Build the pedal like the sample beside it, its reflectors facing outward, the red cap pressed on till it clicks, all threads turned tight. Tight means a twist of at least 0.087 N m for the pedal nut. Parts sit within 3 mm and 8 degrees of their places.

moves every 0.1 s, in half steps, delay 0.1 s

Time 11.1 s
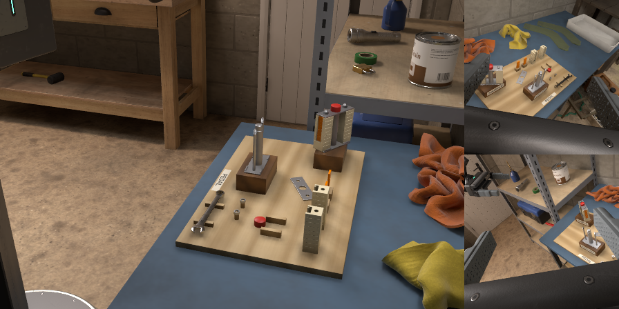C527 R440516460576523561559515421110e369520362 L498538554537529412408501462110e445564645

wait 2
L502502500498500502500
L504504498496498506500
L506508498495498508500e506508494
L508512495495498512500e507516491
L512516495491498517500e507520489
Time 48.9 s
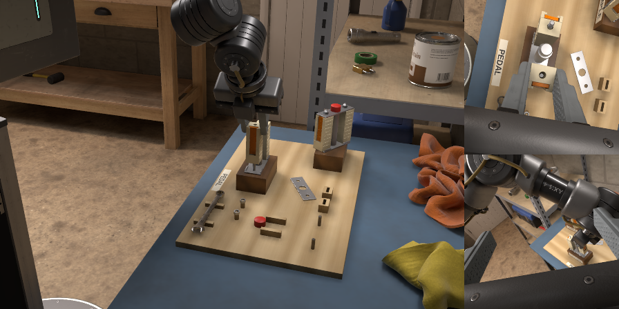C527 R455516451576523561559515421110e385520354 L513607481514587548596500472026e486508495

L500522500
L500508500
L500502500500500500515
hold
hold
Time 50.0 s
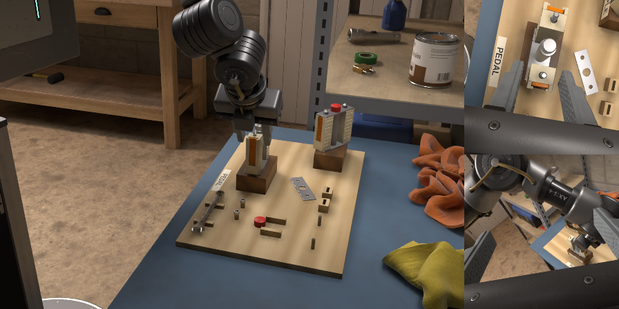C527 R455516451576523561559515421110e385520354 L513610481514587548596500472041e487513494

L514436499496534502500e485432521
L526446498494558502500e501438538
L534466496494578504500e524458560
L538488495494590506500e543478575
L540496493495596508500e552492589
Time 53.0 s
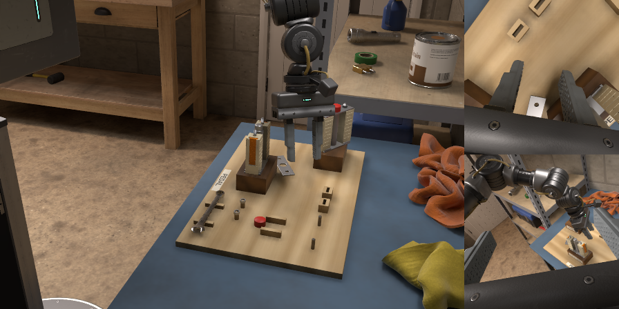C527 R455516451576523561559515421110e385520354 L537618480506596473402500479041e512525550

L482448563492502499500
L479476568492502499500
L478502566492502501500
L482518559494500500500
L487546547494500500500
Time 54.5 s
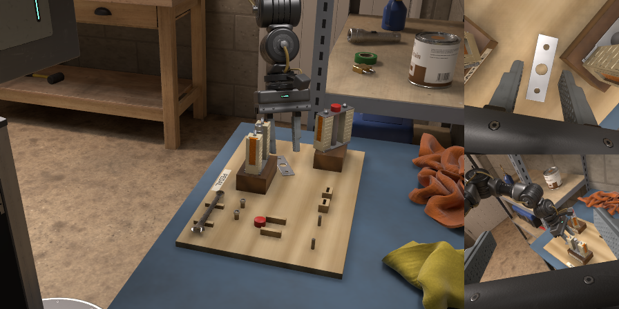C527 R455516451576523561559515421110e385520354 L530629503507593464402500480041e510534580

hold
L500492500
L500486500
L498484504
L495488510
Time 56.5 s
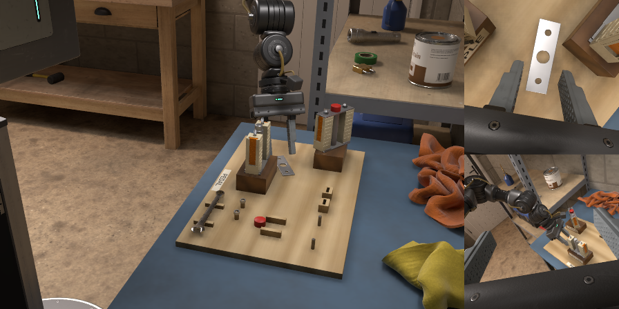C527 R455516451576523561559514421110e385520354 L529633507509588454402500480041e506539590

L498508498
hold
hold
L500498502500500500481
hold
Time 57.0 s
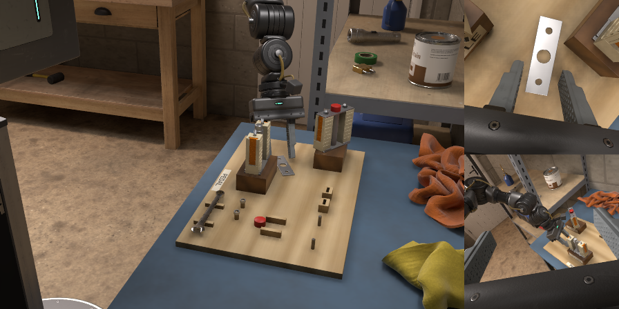C527 R455516451576523561559514421110e385520354 L528635507509588454402500480041e506541590

L500500500
hold
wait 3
L500500500500500500513
hold
hold
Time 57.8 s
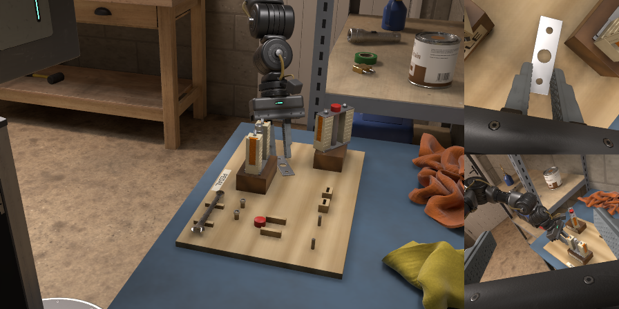C527 R455516451576523561559515421110e385520354 L529635507509588454402500480022e506540590

hold
L500500500
L500502500
L500504500
hold
L500502500
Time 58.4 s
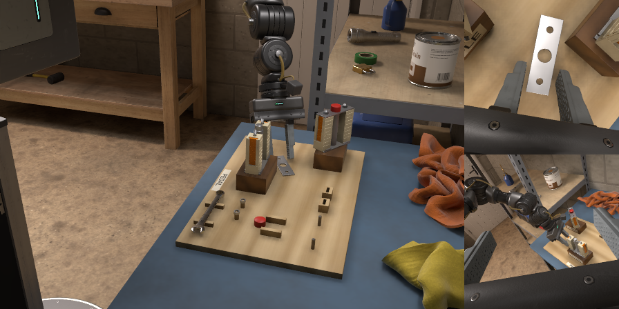C527 R455516451576523561559515421110e385520354 L529635507509588454402500480035e506541590

hold
L500500500500500500487
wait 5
L500500500500500500495
hold
hold
L500492500
L500478500
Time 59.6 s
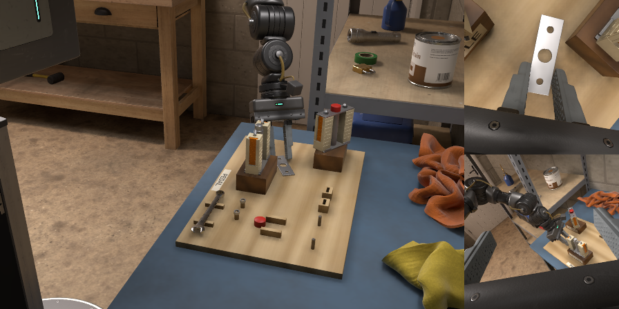C527 R455516451576523561559515421110e385520354 L529635507509588454402500480025e506541590

L500448498
L498420498e493450515
L498396496500502500500
L496386494500504500500
L487390485500514500500
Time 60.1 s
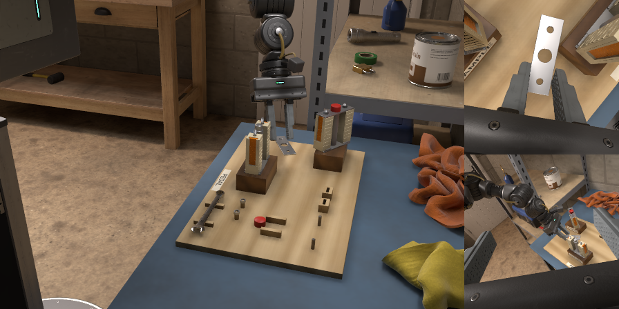C527 R456516451576523561559515421110e385520354 L529620507509588453402500481025e505532593

L480398473500524500500
L469426458500536500500
L462458450500542500500e511468455
L462482448500544500500e514478449
L467496454500542500500e515486451
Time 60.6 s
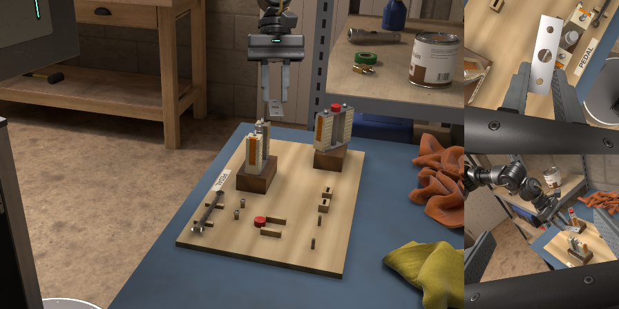C527 R455516451576523561559514421110e385520354 L522599499499588453400500504025e505521589

L474508468500532500500
L483518479500520500500
L489522491498510500500
L496520496
hold
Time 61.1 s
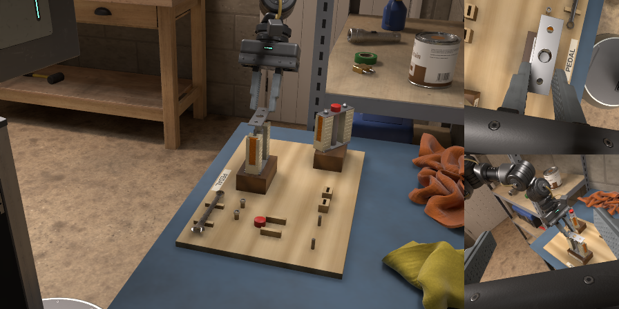C527 R455516451576523561559515421110e385520354 L517601491487588454404501528025e508520580

hold
L500500500
hold
hold
L500500502502500502500
L498502502
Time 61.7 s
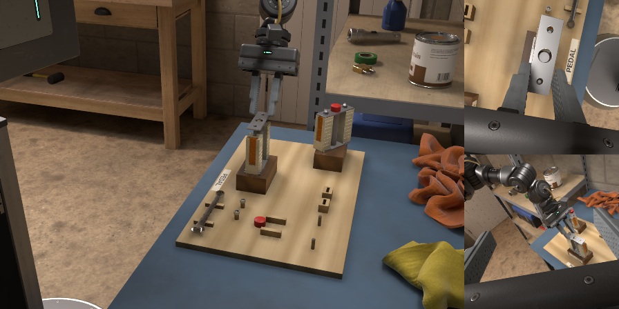C527 R455516451576523561559515421110e385520354 L517603492487588454404501528025e508521580

L498506500
L498508500
L500508500
L500510500
L500510500
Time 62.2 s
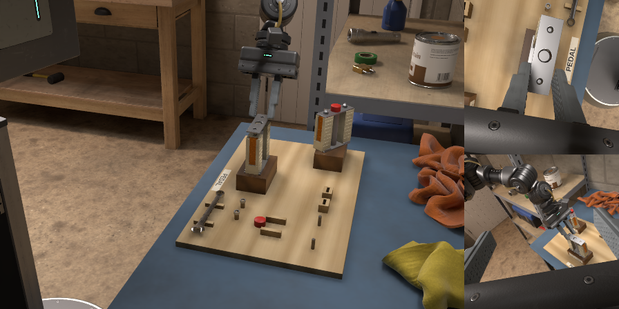C527 R455516451576523561559515421110e385520354 L516604492486588455404500528025e508522580

L500508500
L500508500
L500508500
L500508500
hold
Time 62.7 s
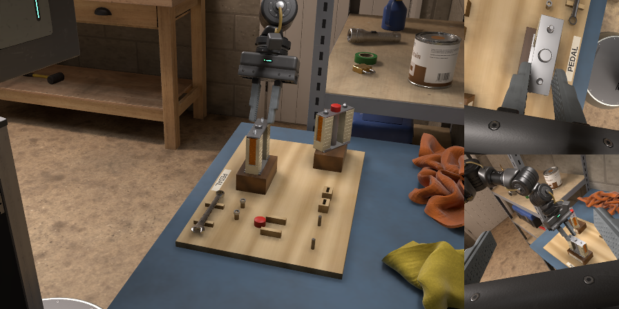C527 R455516451576523561559515421110e385520354 L516607492486588455404500528025e509523579

hold
L500500500
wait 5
L500500500500500500511
hold
hold
hold
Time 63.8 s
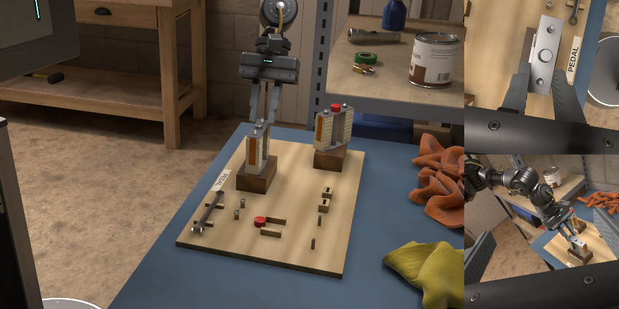C527 R455516451576523561559515421110e385520354 L517607492486588455404500528027e509524579

hold
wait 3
L500496500502500500484
L500488498502496500500
L497476488504484500500
L496468476508466497500
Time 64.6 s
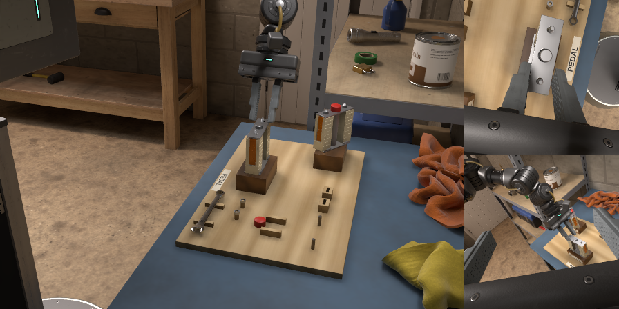C527 R455516451576523561559515421110e385520354 L517606491487589456403499526025e509523579

L493470458514442497500
L490478445518422499493
L487488435518412503504e506460383
L487496431519408507500
L485504431519406511500
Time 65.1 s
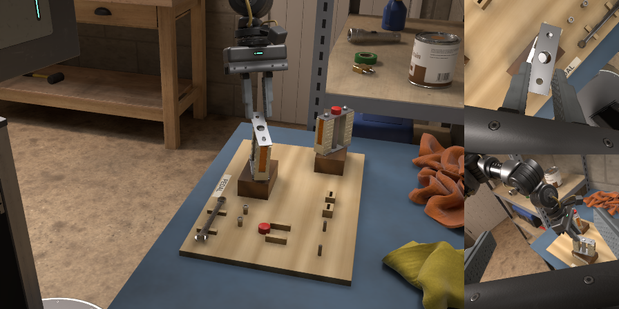C527 R455516452576523561559514421110e385520354 L514600481510594469406500467025e510515563

L483510433517406513500
L481522433513406515500
L479538433511406517500
L479556431507406520500e478546385
L476574438505408520500e475548397
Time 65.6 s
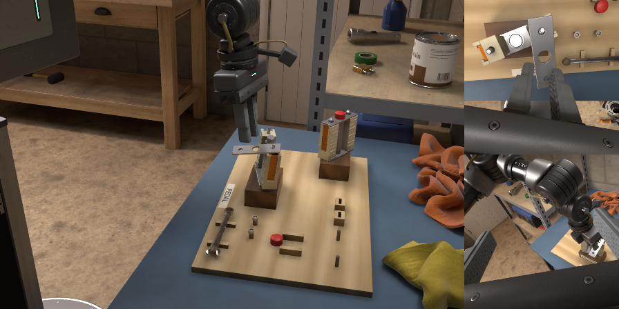C527 R455516451576523561559514420110e385520354 L509605465513599494461500408019e506514528

L481564453503432516500e481542431
L488532479501468508500e492524470
Le500508496
hold
hold
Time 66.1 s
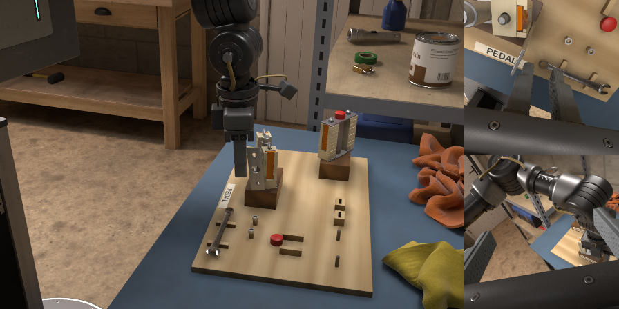C527 R455516451576523561559515421110e385520354 L506615457505600500499500400019e502522513

hold
hold
hold
hold
hold
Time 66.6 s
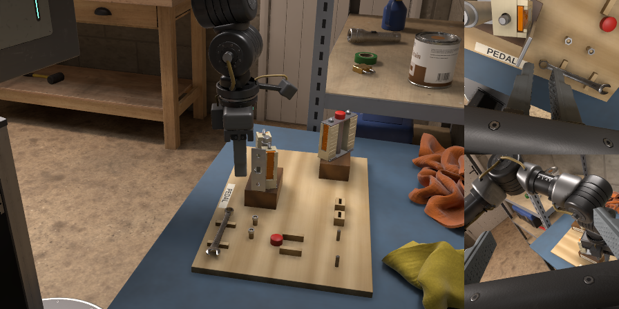C527 R455516451576523561559515421110e385520354 L506615457505600500499500400019e502522514

hold
hold
hold
hold
hold
L498500494
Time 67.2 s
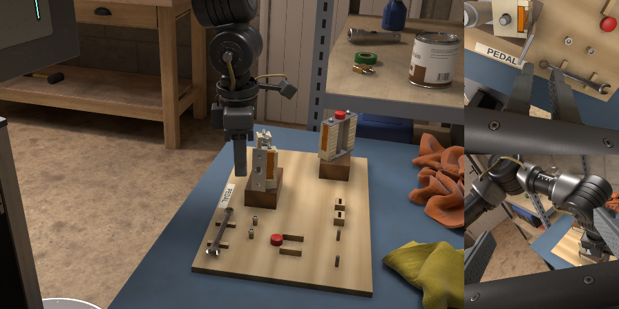C527 R455516451576523561559515421110e385520354 L506615457505600500499500400019e502522514

L497500488500502500500
L499502484500512502500
L501502482500528506500
L501502484503556512500
L503502486505580518500
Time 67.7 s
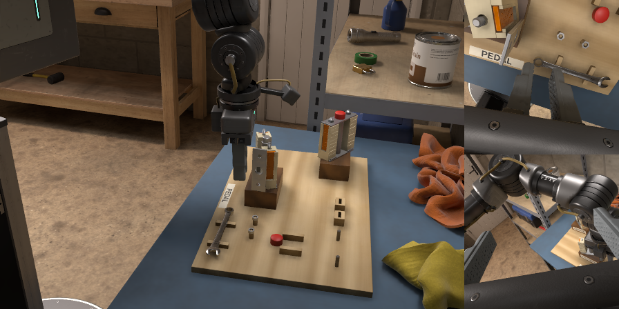C527 R455516451576523561559515421110e385520354 L506615454502600500485500401019e501523511

L505502492509600519500
L508502495513610519521
L512500501519614517500
L514500505521614513500e434512412
L517500511523612508500e434514422
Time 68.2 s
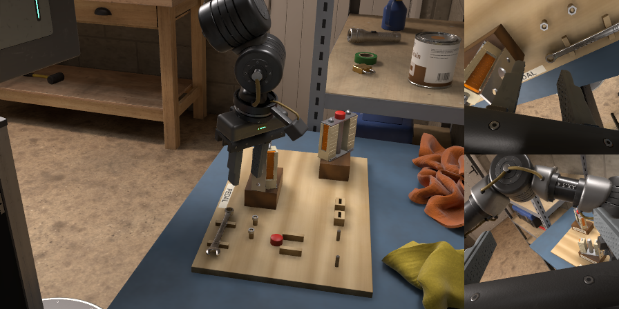C527 R456516451576523561559515421110e385520354 L508616453492598516413501451040e492521497

L519502515522606504500e444514438
L521498517518584501500e463506462
L515500517514560499500e487502489
L511500519508532499500
L507500516504514500500
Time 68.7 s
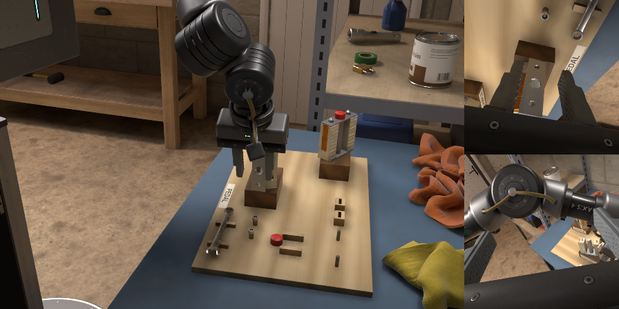C527 R455516451576523561559515421110e385520354 L513616456508594533403500523040e481524485

L505500510
hold
hold
hold
L500502504
L503504508
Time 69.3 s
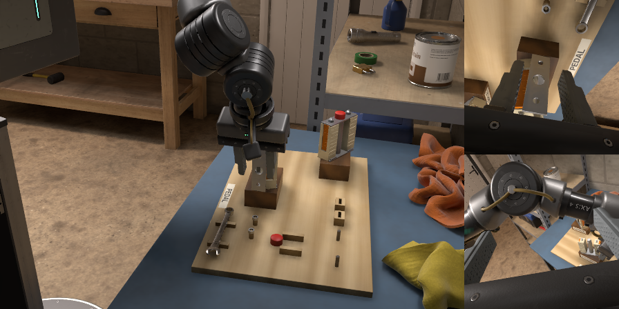C527 R455516451576523561559515421110e385520354 L513616458509594533403500526040e482523485

L505506510498500500500
L503508512
L503506510
L503504508
hold
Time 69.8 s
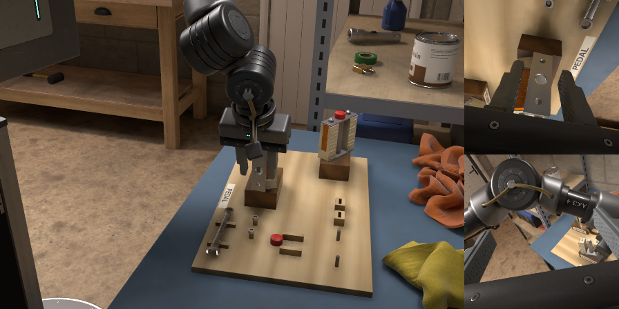C527 R455516451576523561559515421110e385520354 L514617460509594533403500526040e484523488

hold
hold
L500500500500498500481
hold
hold
hold
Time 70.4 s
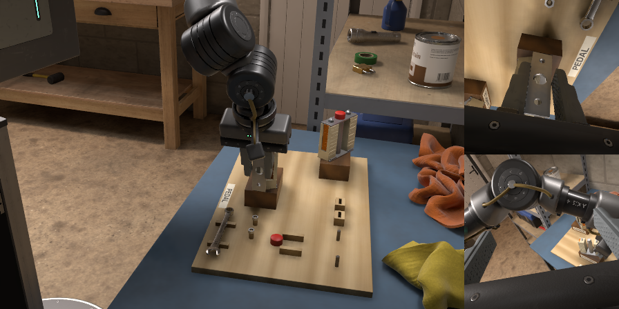C527 R455516451576523561559515421110e385520354 L514618460508594533403500525026e484523488

hold
L500500500500500500494
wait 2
L498496498
L498490494
L497474492498500500500
L497460492492498501500
L500450496480496505500
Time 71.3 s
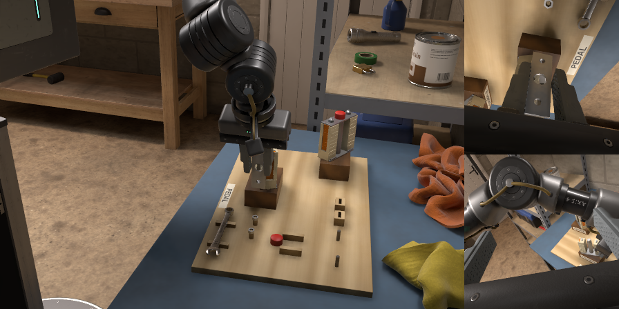C527 R455516451576523561559515421110e385520354 L514614459508594532403500525025e484522488

L500446498465492508500
L502446504449488512500
L504448506437484512500
L507462514429482513500
L508476522425482511500
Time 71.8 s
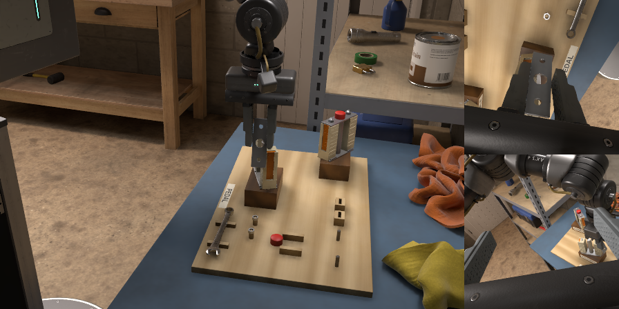C527 R455516451576523561559515421110e385520354 L514601459500600493401501515025e499509515

L508486530424482509500
L508492535424484505500
L508496535424484503500
L508496534424482501500
L508496532428482499500e472610650
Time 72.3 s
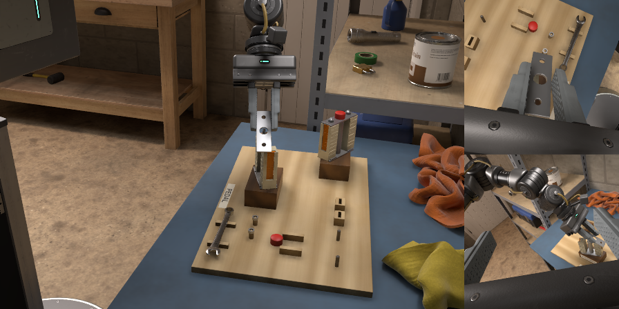C527 R455516451576523561559515421110e385520354 L516598466501575434400501500025e511525568

Re502502502 L506500530434484497500e464602619
L506506526446488496500
L505512520460490497500
L503518512476494498500
L502518506
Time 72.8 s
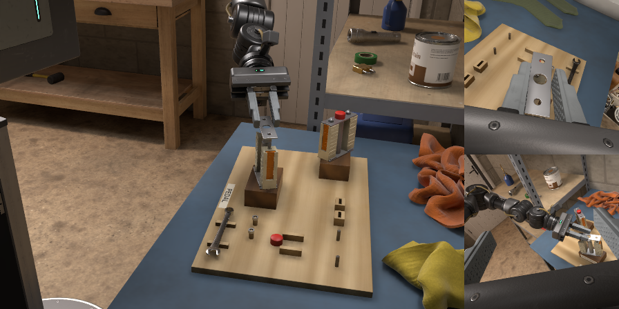C527 R455516451576523561559514421110e385520354 L518599473511537408401500488025e504548594

L500514502
L498510500500500500500
hold
hold
hold
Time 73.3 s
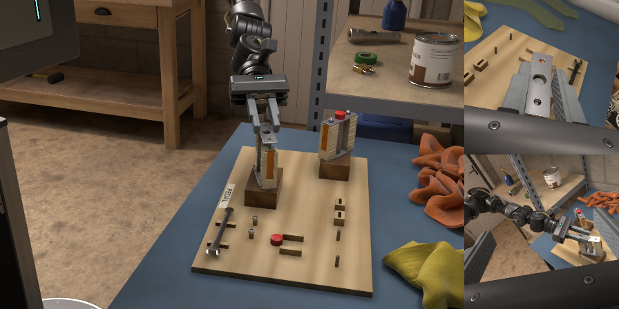C527 R455516451576523561559515421110e385520354 L518602473512534407401500487025e503552595

L500500498
L502500496498502500500
L502502496
L500504498
L500506500
L500508502
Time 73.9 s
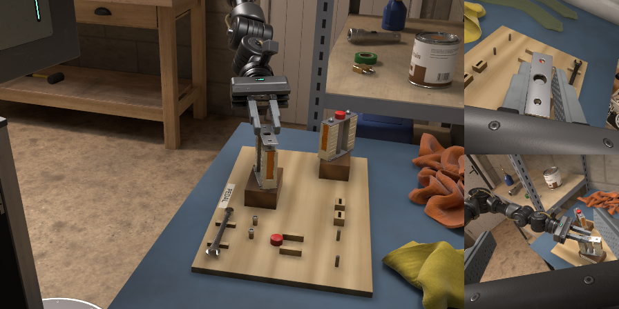C527 R455516451576523561559515421110e385520354 L518602472511533406401500488025e504552594

L500508502
L500510500
L500510498
L500510500
L500510500
